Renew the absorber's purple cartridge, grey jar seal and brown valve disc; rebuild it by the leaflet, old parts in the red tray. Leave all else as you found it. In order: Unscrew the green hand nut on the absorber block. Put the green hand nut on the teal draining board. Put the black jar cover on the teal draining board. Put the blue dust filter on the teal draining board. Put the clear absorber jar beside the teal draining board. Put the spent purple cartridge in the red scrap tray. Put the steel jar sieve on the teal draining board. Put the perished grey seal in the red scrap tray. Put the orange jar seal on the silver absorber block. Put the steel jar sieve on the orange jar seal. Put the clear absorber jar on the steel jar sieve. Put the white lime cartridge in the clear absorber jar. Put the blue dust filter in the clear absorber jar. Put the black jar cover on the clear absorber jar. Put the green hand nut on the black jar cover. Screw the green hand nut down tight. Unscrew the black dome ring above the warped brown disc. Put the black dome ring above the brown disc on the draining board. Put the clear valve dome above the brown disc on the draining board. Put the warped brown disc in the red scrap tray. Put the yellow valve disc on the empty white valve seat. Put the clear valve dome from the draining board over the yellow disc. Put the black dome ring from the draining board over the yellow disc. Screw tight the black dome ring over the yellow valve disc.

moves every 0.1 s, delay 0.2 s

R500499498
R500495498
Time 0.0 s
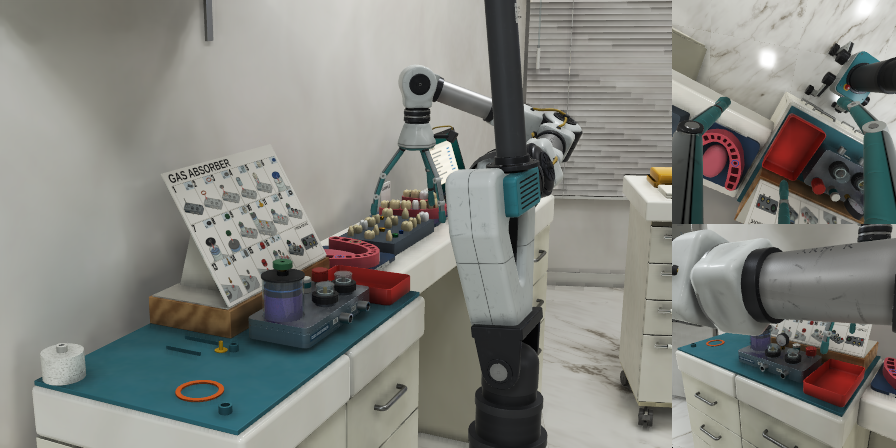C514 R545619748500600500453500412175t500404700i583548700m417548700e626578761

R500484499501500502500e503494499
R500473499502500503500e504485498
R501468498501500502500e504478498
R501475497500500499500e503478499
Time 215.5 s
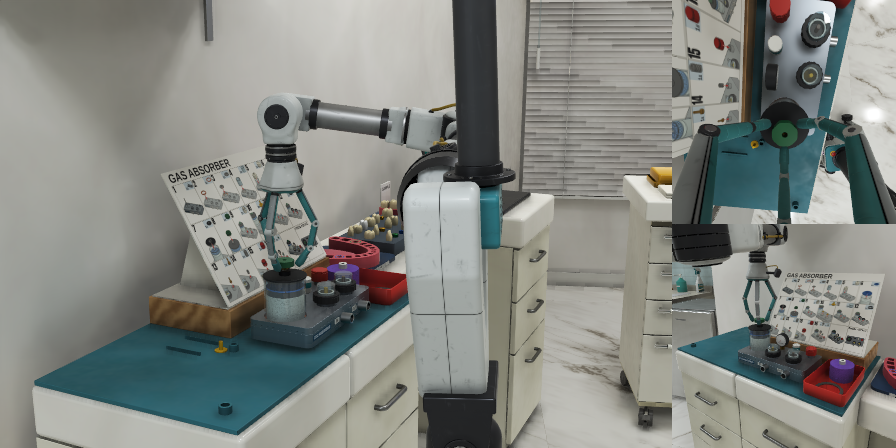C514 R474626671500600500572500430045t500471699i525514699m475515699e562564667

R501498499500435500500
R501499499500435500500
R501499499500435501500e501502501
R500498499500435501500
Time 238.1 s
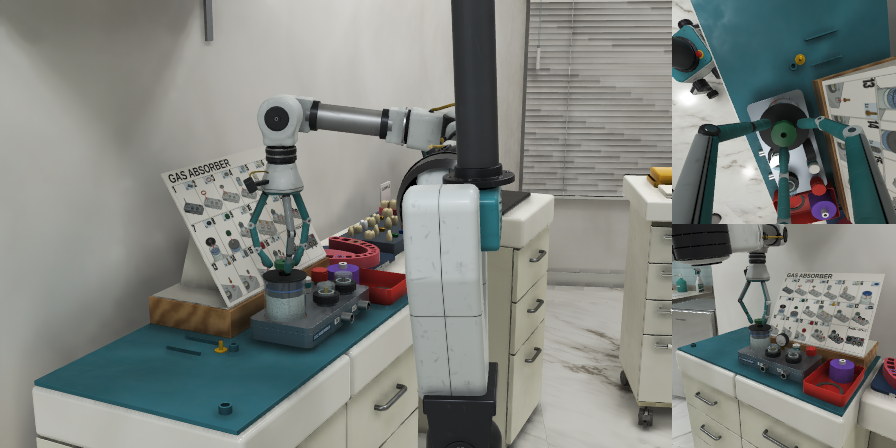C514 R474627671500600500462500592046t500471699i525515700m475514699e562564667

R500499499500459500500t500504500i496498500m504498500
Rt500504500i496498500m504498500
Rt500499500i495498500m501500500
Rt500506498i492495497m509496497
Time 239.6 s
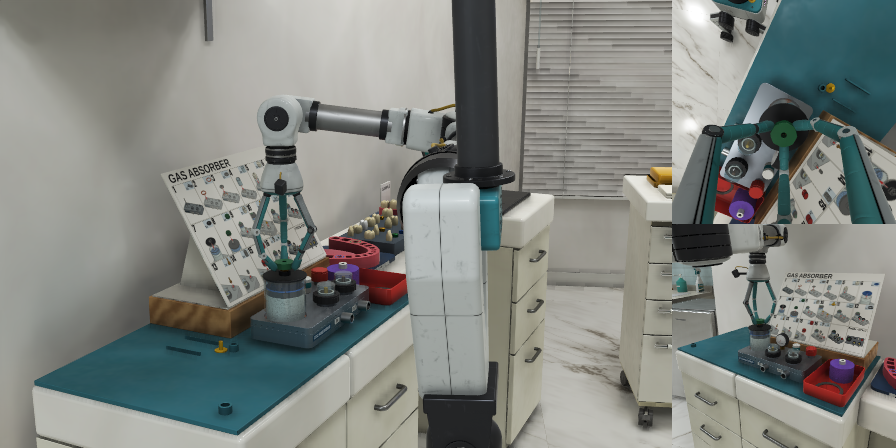C514 R474627671500600500415501552032t500477698i520509699m481512699e562564667

R500498498501560500500
R500498498500560500500
R501498499500560500500m525482489e501502501
R501498499500560500500
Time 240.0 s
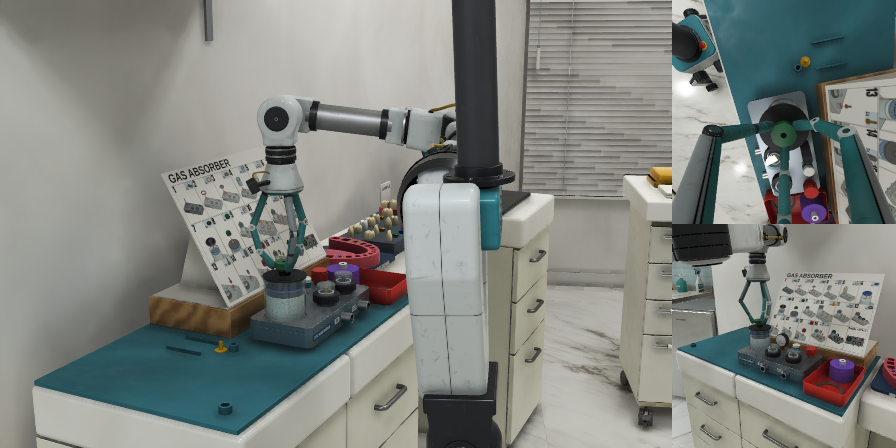C514 R474627671500600500471500596032t500477698i519510699m481512699e562564667

R501498498500560500500
R501498498501560500500
R501498498501560500500
R501498498500560500500
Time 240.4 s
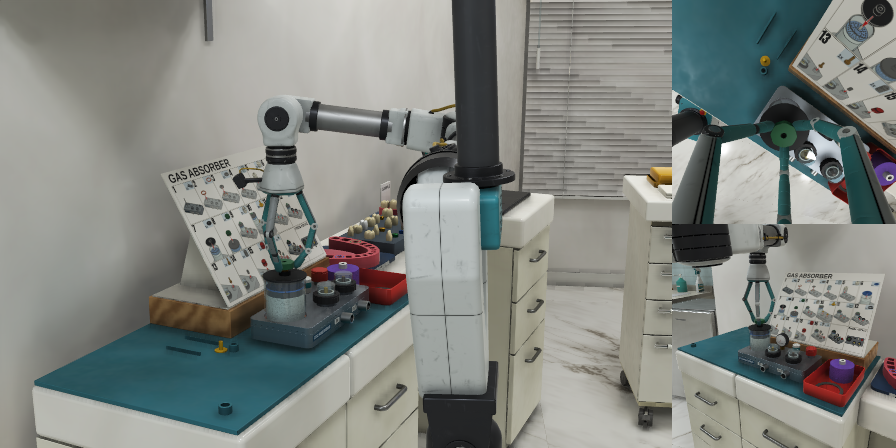C514 R474627671500600500544500590032t500477698i519510699m481512699e562564667

R501498498500561500500i472488489m525481489
R501498498500561500500
R500498498500560500500
R500498498500560500500t500522493i468487487m529479487
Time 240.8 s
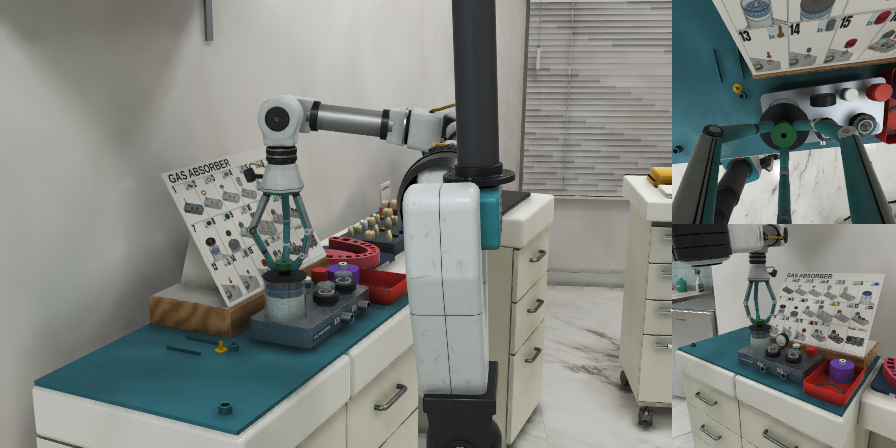C514 R474627671500600500593500535032t500477698i519510699m481512699e563564667

R500498498500560500500t500525492i464485485m532477485
R500498498500560500500t500528490i461482482m536475482
R500498498501560500500e500503501
R500498498501560500500
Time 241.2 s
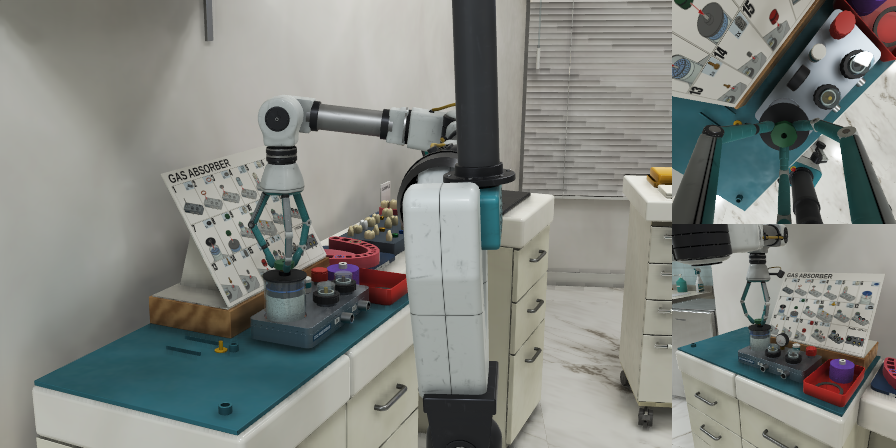C514 R474627671500600500593500462032t500477698i519510699m481512699e563564667

R500498498500560500500t500524493i465485485m532477485
R500498498500558500500t500525491i462484483m534475483
R500498498500548500500t500527491i460483482m535474482
R500498498500536500500
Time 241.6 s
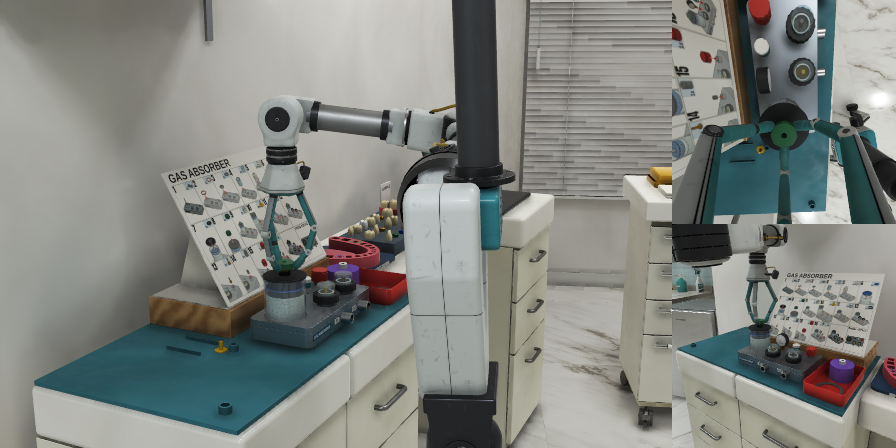C514 R474627671500600500542500409032t500477698i519510699m481512699e563564667

R500498498500527500500i460484482
R500498498500524500500
R500498498501524500500
R500498498501524500500i459486482m534473482
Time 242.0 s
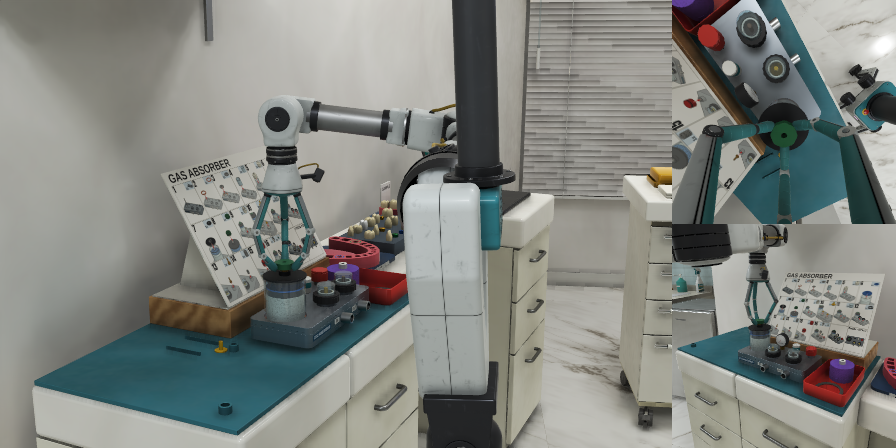C514 R474627671500600500499500400031t500478698i519510699m481512699e563564667

R500498498500524500500
R500498499500524500500
R500498499500524500500i457488481m532471482
R500498498500523500500i457490482
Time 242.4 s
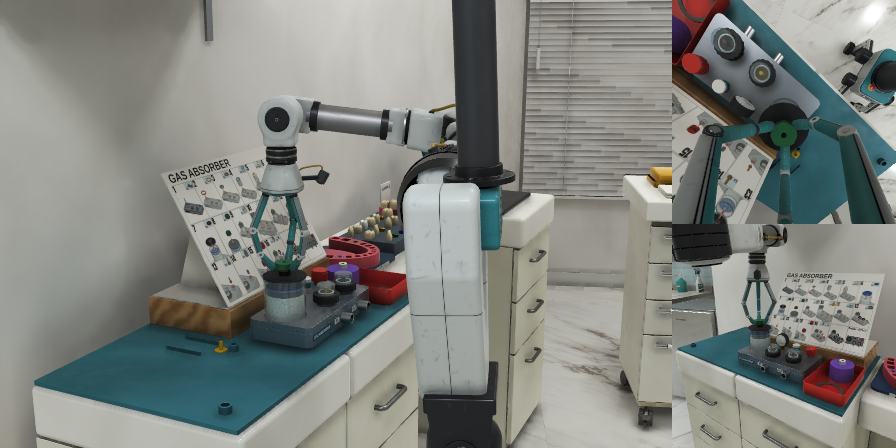C514 R474627671500600500470500405031t500478698i520508699m482513699e563564667

R500498498500519500500i456491482m530469483
R500497499500514500500
R500498499500510500500i455492481m530468482
R500498499500509500500i455493481m530467482
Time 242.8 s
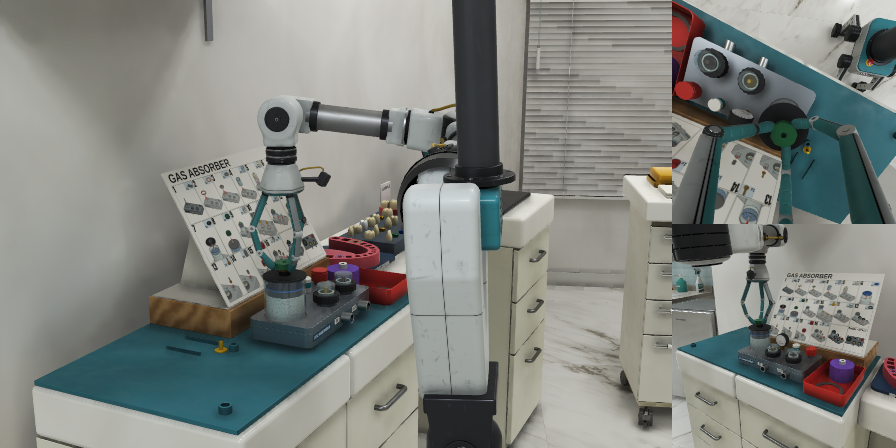C514 R474627671500600500447500415031t500478698i520507699m483514699e562564667

R500498499501509500500i454494481m529466482
R500498499501509500500
R500497499500509500500i454495481m529465481
R500498499500509500500
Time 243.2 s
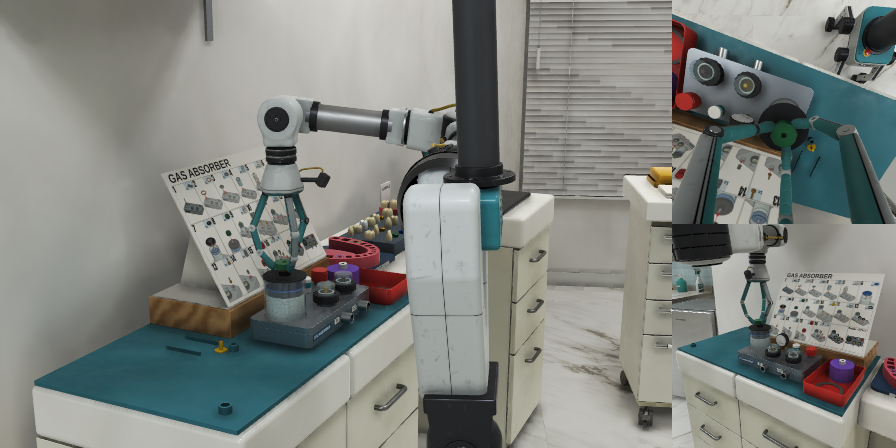C514 R474627671500600500438500421031t500478698i520507699m483513699e562564667

R500498499500509500500t501526491i453497481m528464481
R500498499500509500500
R500497499500509500500
R500497499500510501500t501526491i453499481m527463481
